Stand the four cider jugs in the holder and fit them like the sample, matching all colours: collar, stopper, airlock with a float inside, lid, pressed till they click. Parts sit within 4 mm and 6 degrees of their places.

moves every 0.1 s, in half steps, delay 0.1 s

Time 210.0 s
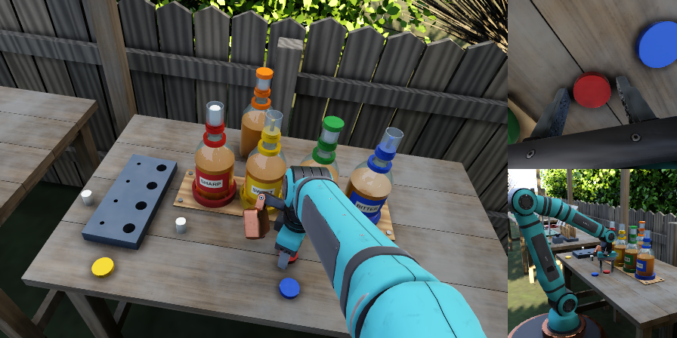C544 R535672356500600500454500411055

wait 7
R502500498
hold
hold
hold
R498486502
R495470503
R488438510
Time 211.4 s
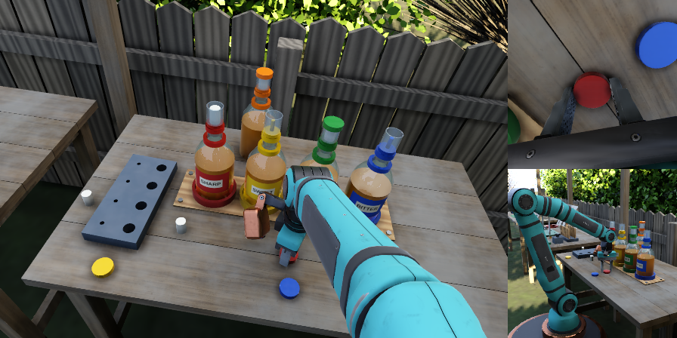C544 R535670356500600499453500411042

R480412519
R470386529
R462370538
R457362543
R453360544
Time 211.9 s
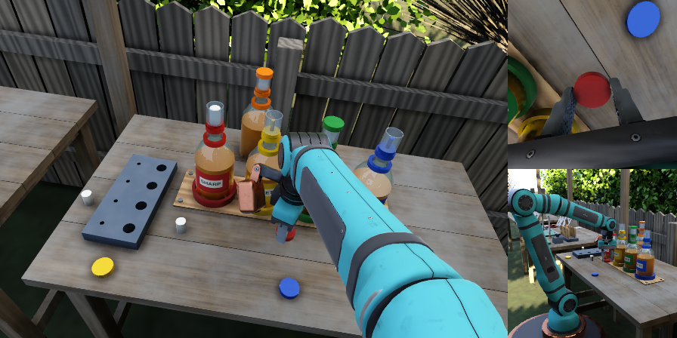C544 R529650362500600500453500411042

R453358544
R451358546
R446364551
R440372558
R431382566
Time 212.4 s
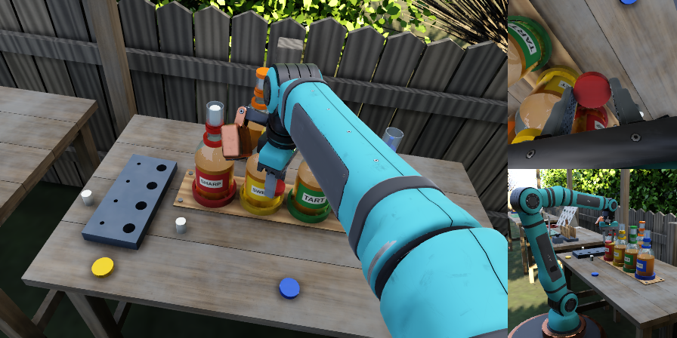C544 R519623371500600500453500411042

R423392575
R415400582
R410408587
R408418591
R406428590
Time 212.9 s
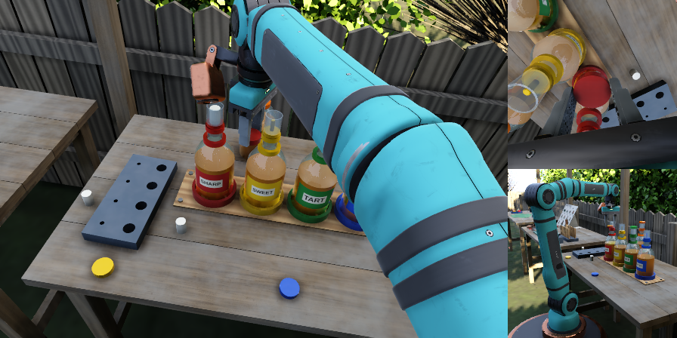C544 R505605385500600499453500411042

R410450587
R418472578
R438492560
R458504541
R476506522
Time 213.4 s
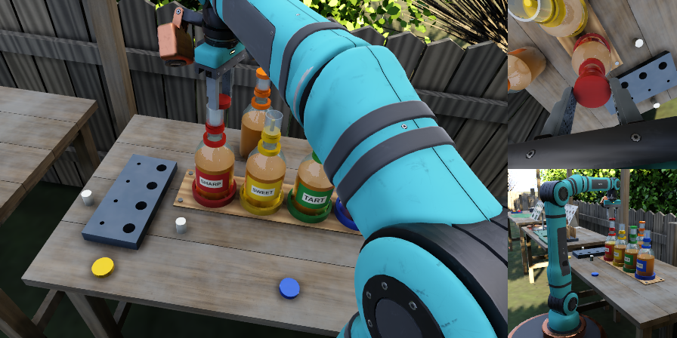C544 R489598402500600499453500412042

hold
hold
hold
hold
R502506498
R500514498
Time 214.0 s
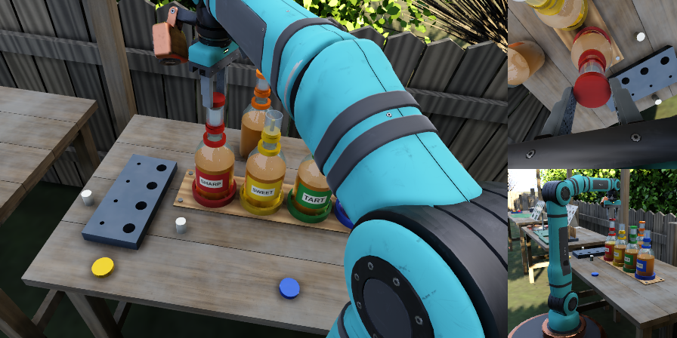C544 R487599403500600500454500411042

R500516498
R500514498
R500512498
R502510498
hold
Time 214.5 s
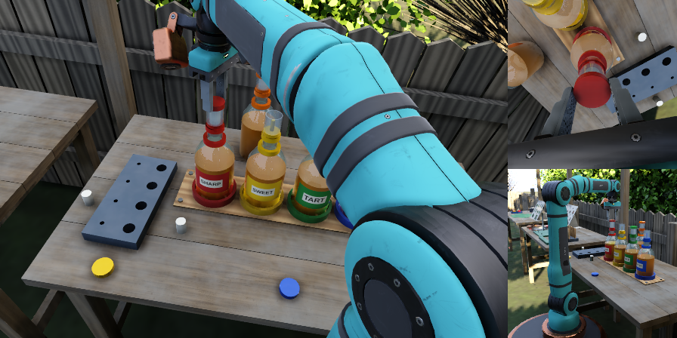C544 R487601403500600500454500411042

hold
hold
hold
R502496498503500505500
R503488496505500507500
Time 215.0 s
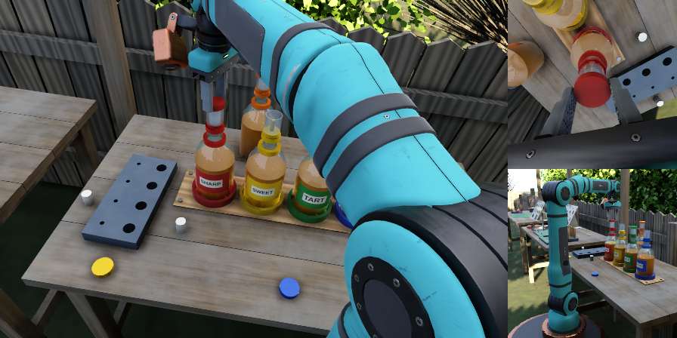C544 R487601403500600500454500411042

hold
R503494496503500505500
R500502498
R500508500
R500508498
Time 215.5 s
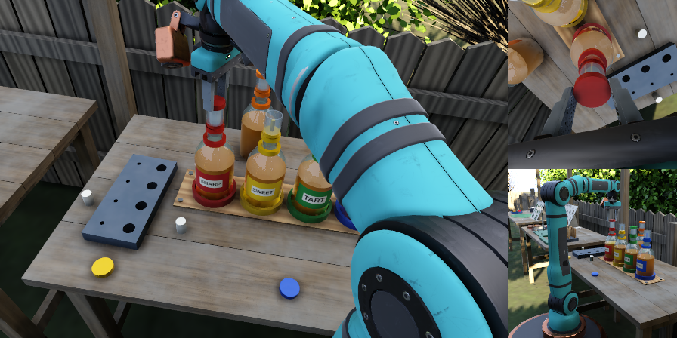C544 R487601403497600502453500412042

R500508498
R500506498
hold
hold
hold
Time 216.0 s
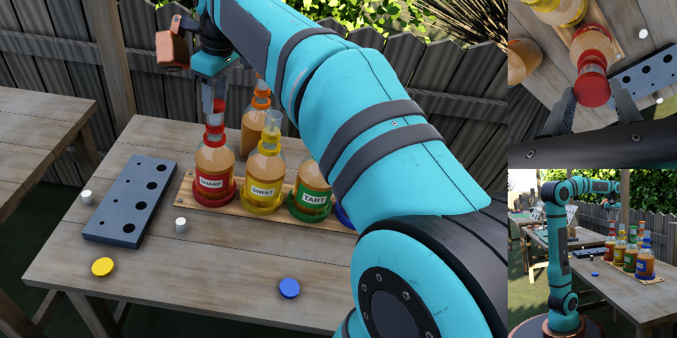C544 R487602403497600502453500412042

hold
R500506498
R500514498
R500520498
R500528500
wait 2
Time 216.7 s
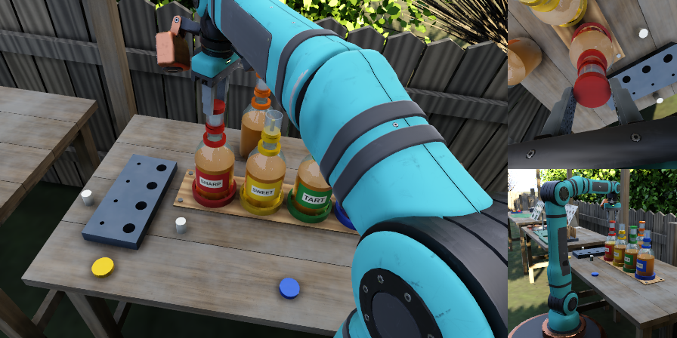C544 R487603403496600503453500411042

hold
R500512498
R500498498
R500496498
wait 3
R500496498500500500514
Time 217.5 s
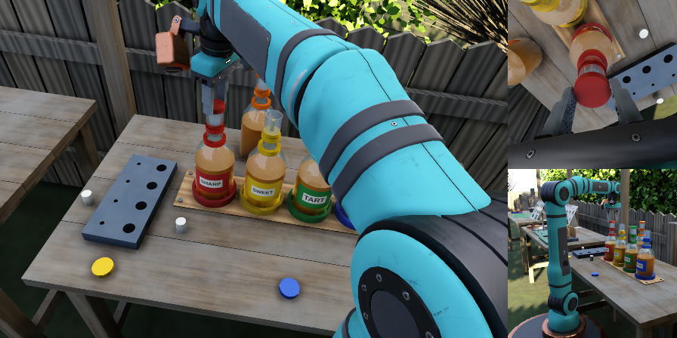C544 R487603403497600502453500412042

hold
hold
hold
R500496498
R498486498
R491476496
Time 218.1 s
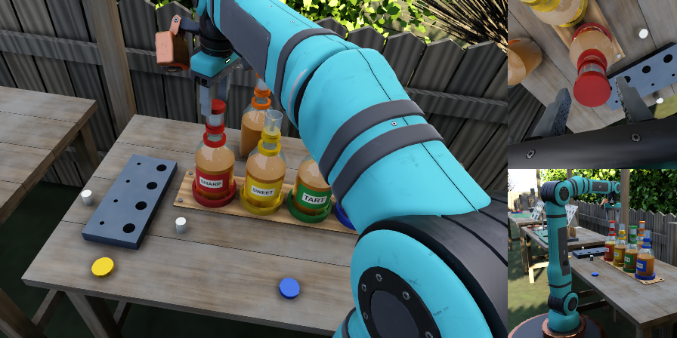C544 R487602403497600502453500412056

R469464492
R446462486
R416480480498500500500
R396508478
R384542476498500498500
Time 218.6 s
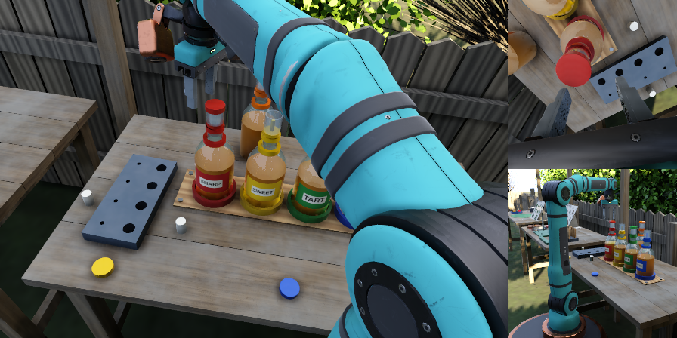C544 R476598401497600502453500411056

R382572476498500498484
R385590474
R387598475
R387600475
R386604477
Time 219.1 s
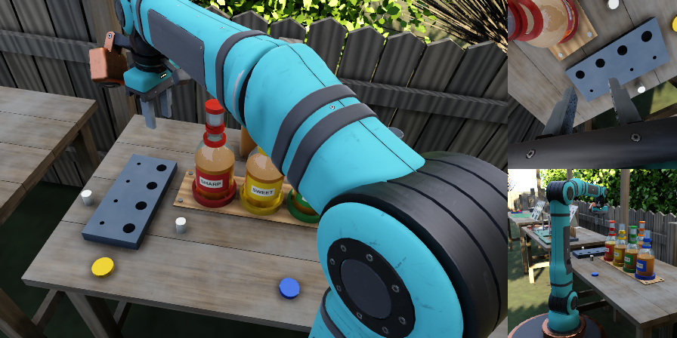C544 R453614397499600501454500411040

R388604477500500500500
R388604477
R389602475
R389604475
R389602475498500500500
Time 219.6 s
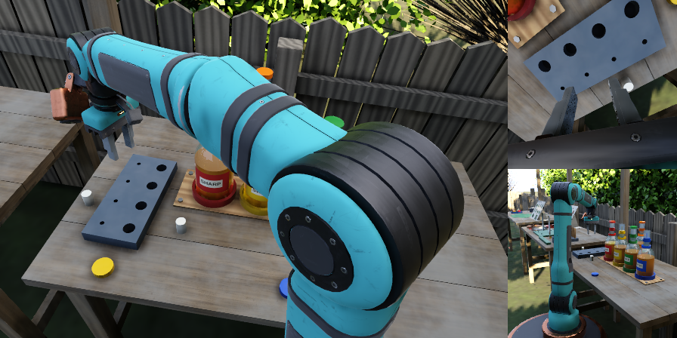C544 R431635392500600501453501411040

R390602477
R398598479
R412592481
R436574484
R459556490
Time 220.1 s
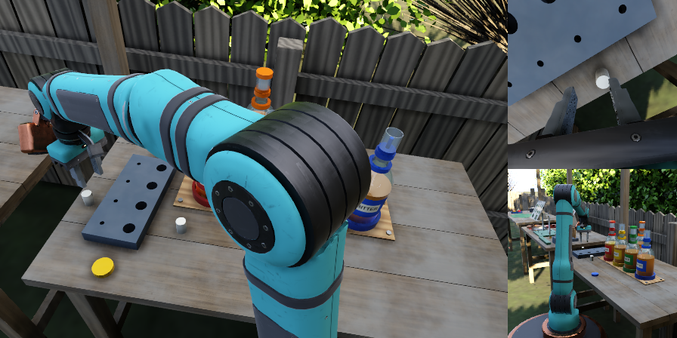C544 R411654389500600500453500412040

R479532494
hold
hold
hold
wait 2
R502496498
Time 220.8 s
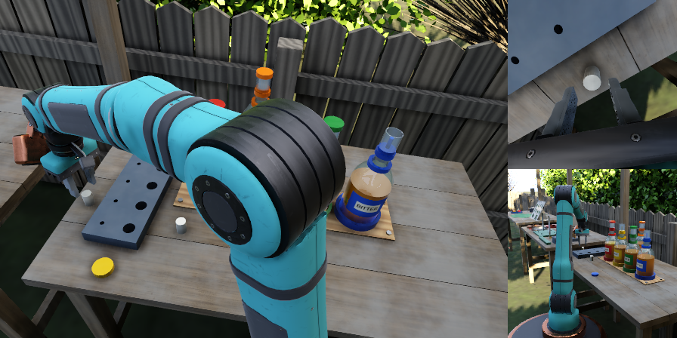C544 R409659388500600500453500411040

hold
R504494499
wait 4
R500514498
R502528498
R502534498
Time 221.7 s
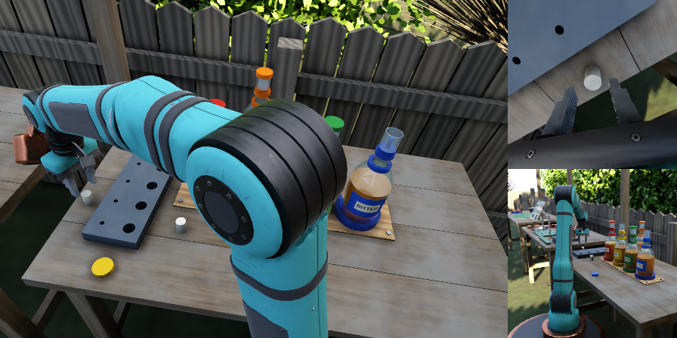C544 R409659388500600500453500411040

R502528498
hold
hold
hold
R502498500500500500480
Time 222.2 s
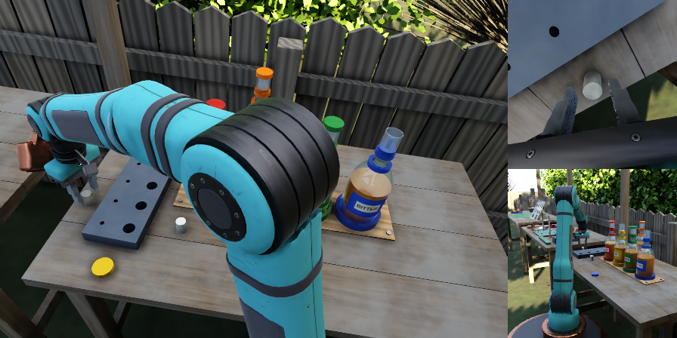C544 R409664388500600500453500411040

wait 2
R500498498
hold
R500498498500500500496
R502498498
hold
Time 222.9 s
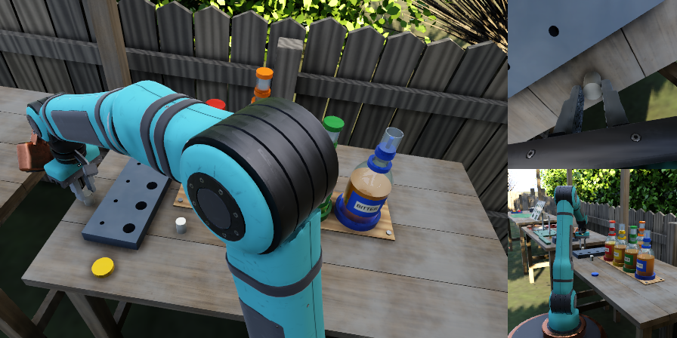C544 R409664388500600500453500411023

hold
R506486499
R512470500
R528444501
R548422503
R572402505
R590392507
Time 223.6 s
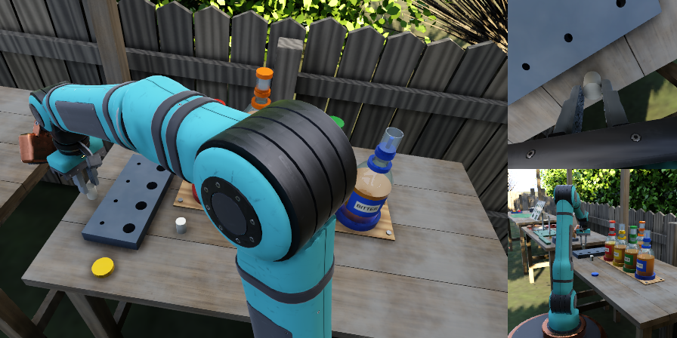C544 R415654389500600500453500411023

R602388507
R608388508
R610388508
R612388509
R612388509
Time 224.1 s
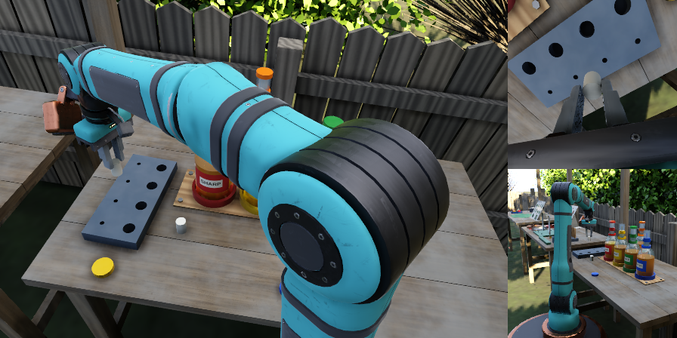C544 R435633391499600500454500411023

R612388509
R612388509
R612386509
R612388509
R613388507
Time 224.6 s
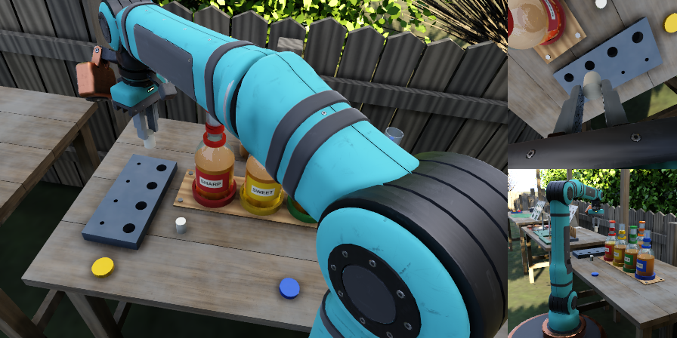C544 R457611393499600500454499411023

R613388507
R613390507
R616402510
R622418511
R634442511
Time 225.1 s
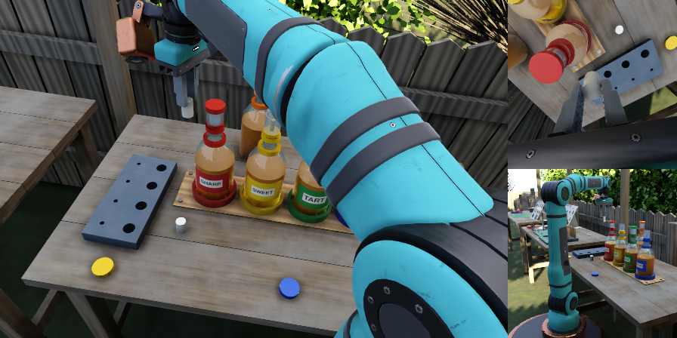C544 R479591395499600500453499411023

R643464510
R650484512
R650498512
R642508512
R624514509
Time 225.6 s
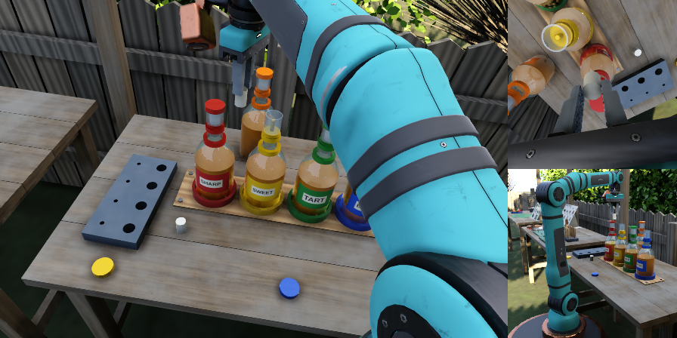C544 R507587397499600500453499411023

R595518506
R562518504
R534512502
R516506501
R506502499
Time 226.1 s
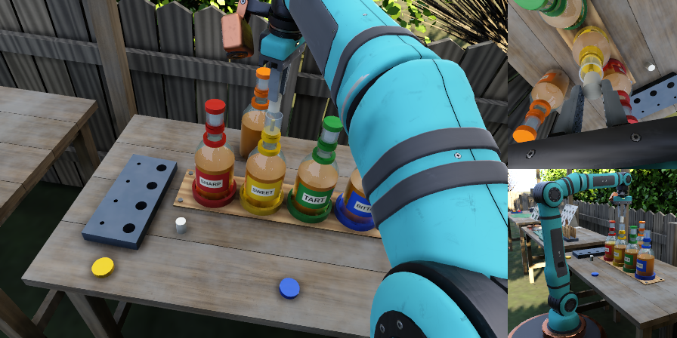C544 R520590398500600500453500411023

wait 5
R498500498
hold
hold
hold
R500506498
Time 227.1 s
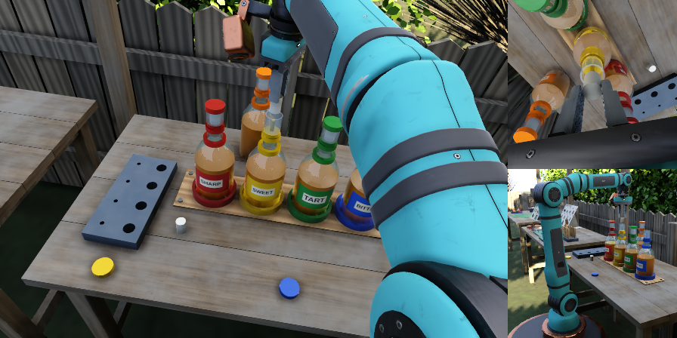C544 R520591398500600500453500412023

R500512498
R500518498
R501520496
R501524496
R501528496
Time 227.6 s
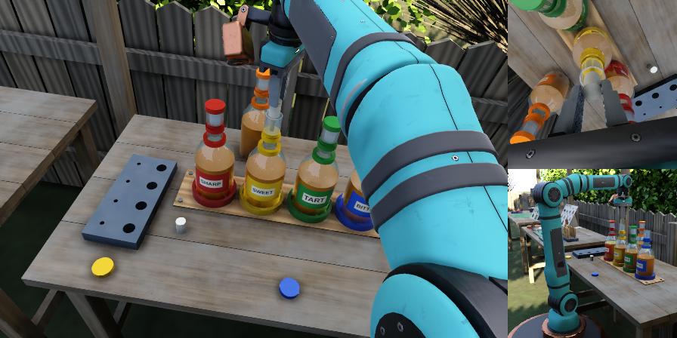C544 R520594398500600500453500411023

R500534498
R500534498
R500528498
R500518498
hold
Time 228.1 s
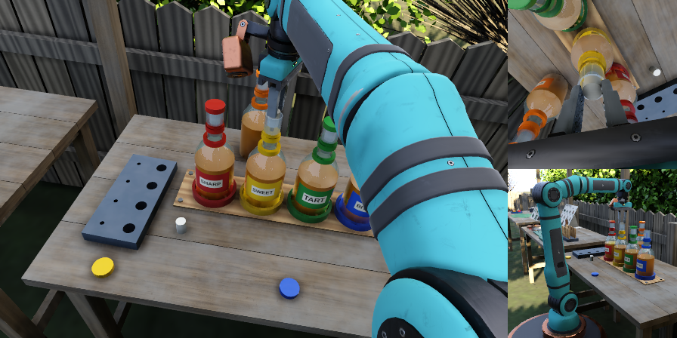C544 R520600398500600500453500411023

hold
hold
hold
R500498498500500500513
hold
hold
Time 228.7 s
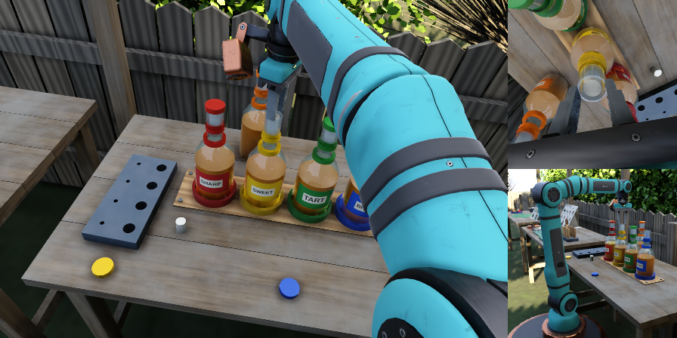C544 R520601398500600500453500411036

hold
R497494495
R489488492
R475480481
R455476469
R431486455
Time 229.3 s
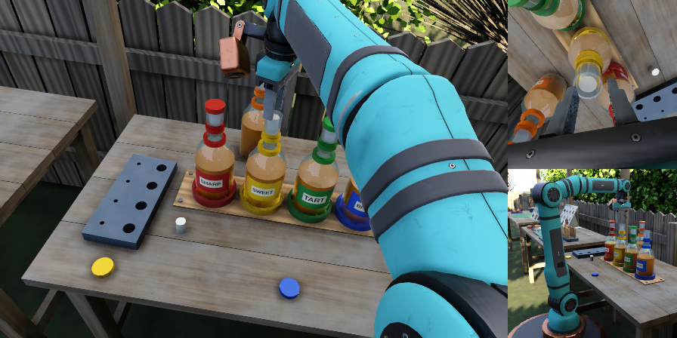C544 R517599396500600500454500411036

R411506441
R400532434
R395556431
R395572431500500500523
R397582430
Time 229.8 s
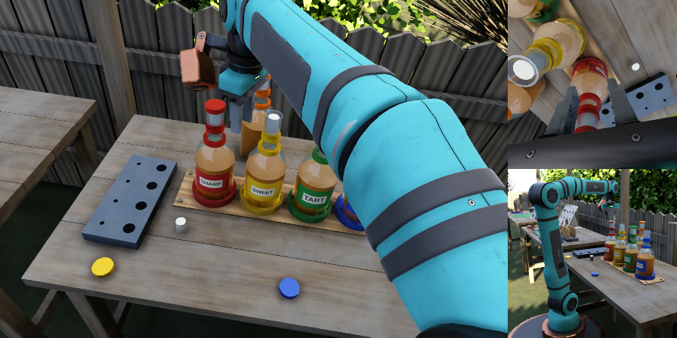C544 R498605385501600500453500412042

R397586430
R397588430
R397588432
R397586432
R397588432
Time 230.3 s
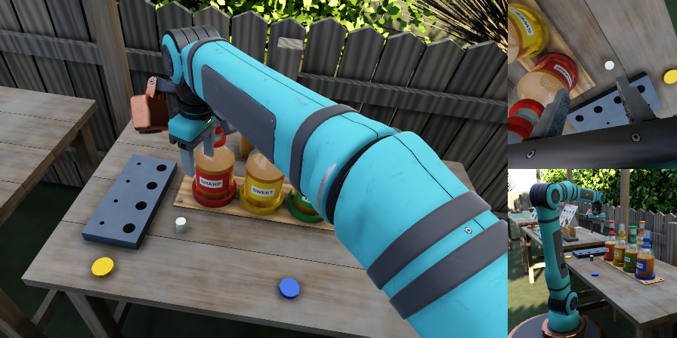C544 R478622372501600500453501411059

R397588430
R397588432
R397588432
R397588432
R397588432
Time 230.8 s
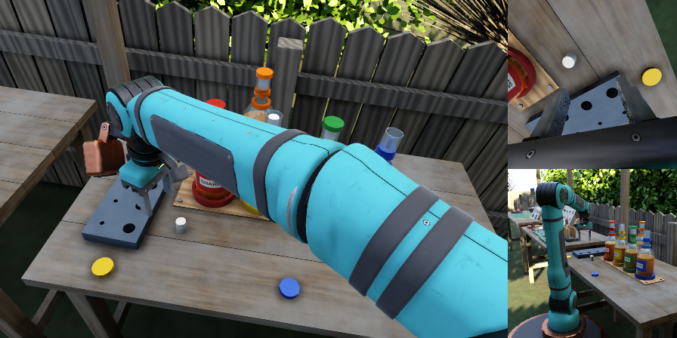C544 R458639359501600500453501411059

R397588432
R397588432
R404588435
R415584441
R434574453
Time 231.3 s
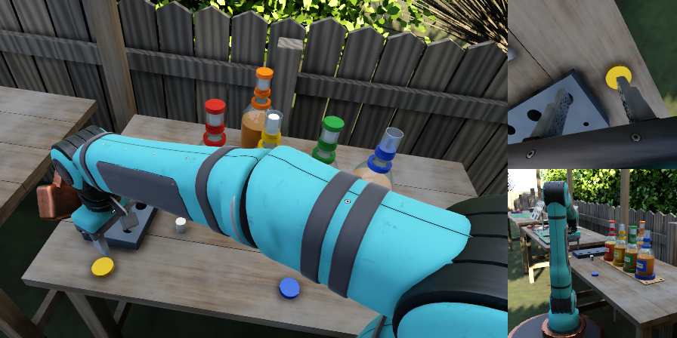C544 R438657346501600500454501411059

R453558467
R471538480
hold
hold
hold
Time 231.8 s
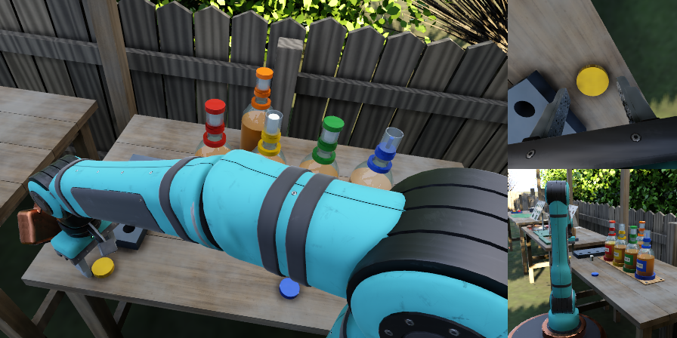C544 R432665342501600500453500411059

hold
hold
hold
hold
R504498499
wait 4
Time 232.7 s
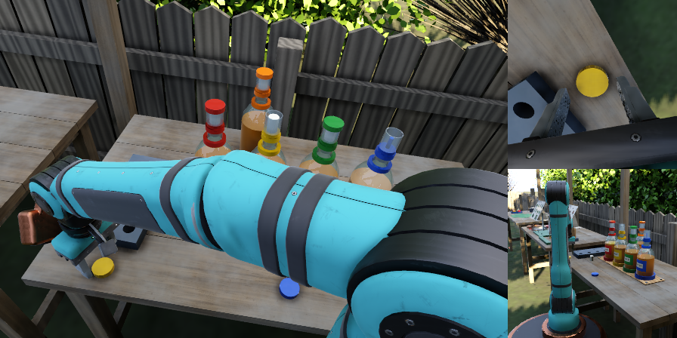C544 R432665342500600500454500411059

R502518500
R502536500
R502542500
R500534498
R500518498
hold
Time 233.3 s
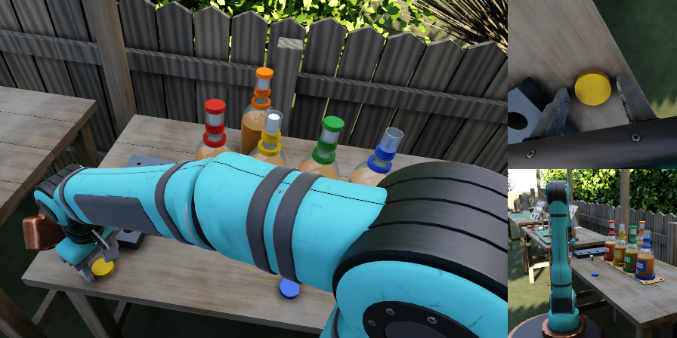C544 R432671342501600500453500411059

hold
R502498498500500502472
hold
hold
hold
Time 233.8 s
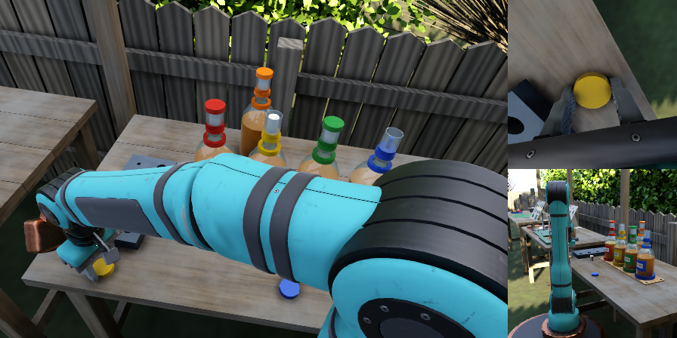C544 R432672342500600500454500411043

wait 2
R506486501
R511472504
R528448515
R544430527
R566414541
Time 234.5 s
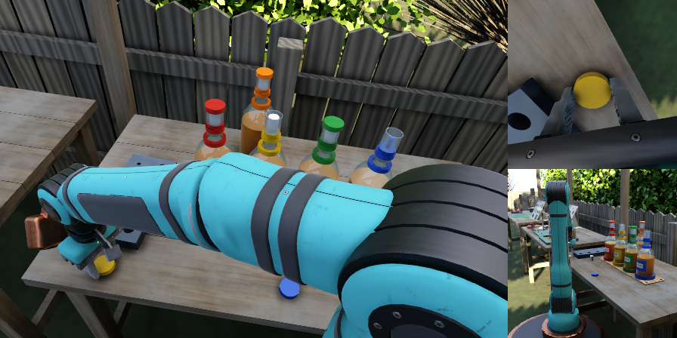C544 R434667343500600500453499412043

R584404552
R597402559
R602402562
R604402564
R606402565
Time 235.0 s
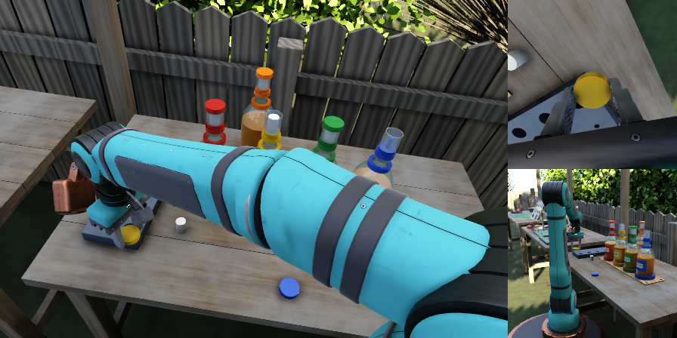C544 R450649354499600499453499412043

R606402565
R606402565
R606402565
R606400565
R606402565
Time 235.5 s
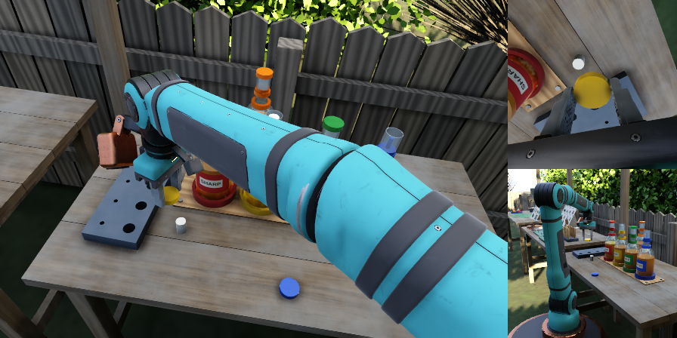C544 R471631367499600499454499411043

R606402565
R606402565
R606402567
R606404567
R607406567
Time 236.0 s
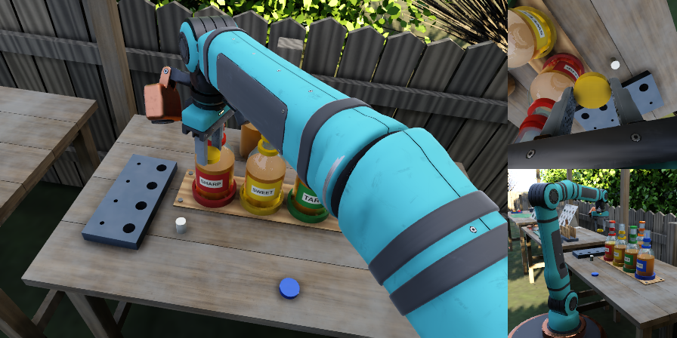C544 R491612380499600499453499411043

R611414570
R613426570
R607450567
R596474561
R573494544
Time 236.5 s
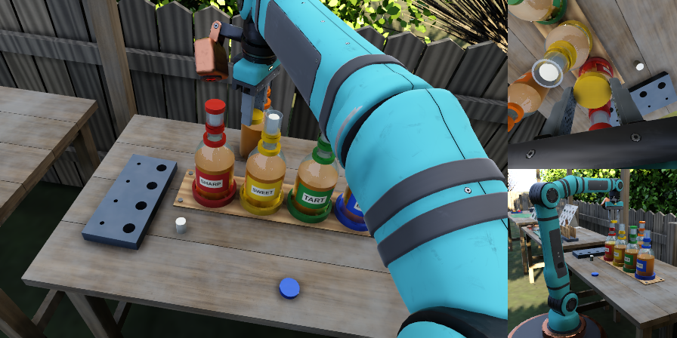C544 R512597393499600499453499411043

R551506532
hold
R513504507
hold
hold
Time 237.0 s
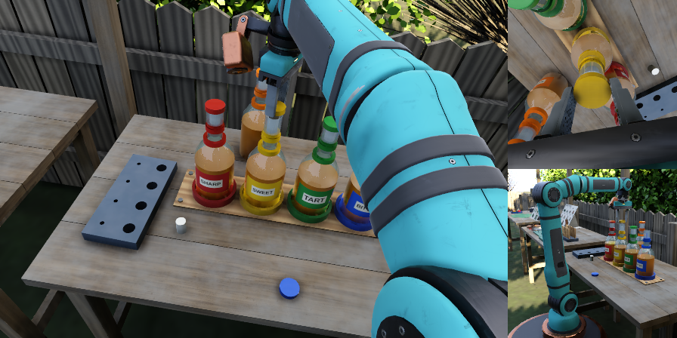C544 R520598398500600500454499411043

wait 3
R498498498
hold
hold
R498508498
R498514498
R498518498
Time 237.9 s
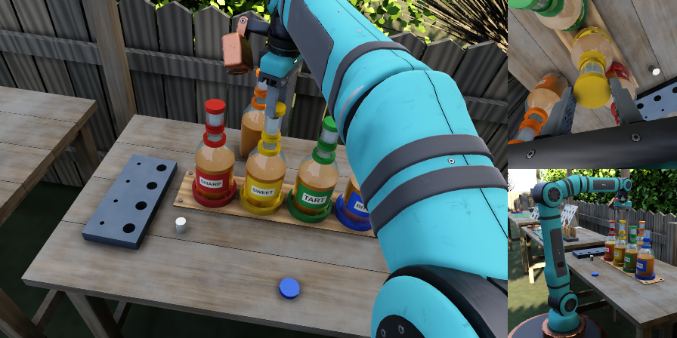C544 R520599398500600499453499411043

R500514498
R500512498
R500510498
hold
hold
